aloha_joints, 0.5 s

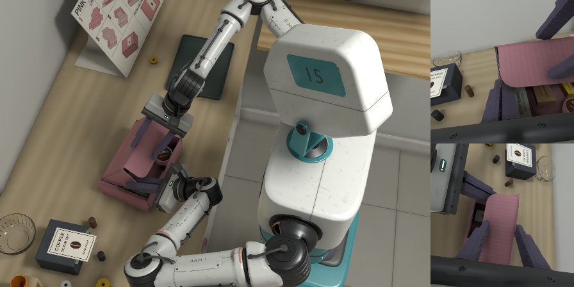R joints 109 35 -112 115 77 -49 -4, 494 -39 1015, 40 35 -85, 91 -7 40, 54. L joints 75 21 -112 119 2 -92 110, 509 39 941, 89 -6 -45, -6 -100 2, 2. Torso joints 407. Base. Camera 83 718 2399, 14 -51 -85, -95 -30 2
[1.309, 0.372, -1.950, 2.080, 0.042, -1.601, 1.916, 0.02, 1.911, 0.614, -1.952, 2.012, 1.349, -0.861, -0.063, 0.42, 0.407, 0.000, 0.000, 0.000]

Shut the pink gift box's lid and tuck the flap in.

[1.311, 0.366, -1.944, 2.075, 0.056, -1.609, 1.907, 0.00, 1.821, 0.593, -2.015, 1.978, 1.009, -0.793, 0.067, 0.29, 0.407, 0.000, 0.000, 0.000]
